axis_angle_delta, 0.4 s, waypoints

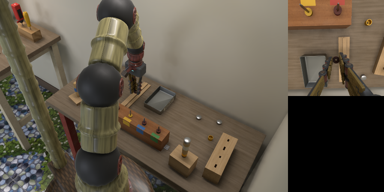R 486 401 906, 0 1 -100, -26 97 1, 19. Camera -124 -368 1871, 46 53 -72, 76 -65 1

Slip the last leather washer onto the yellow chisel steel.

position: -11.7 -10.4 5.7; rotation: -0.63 0.77 0.00 0.6; gripper: 0.0
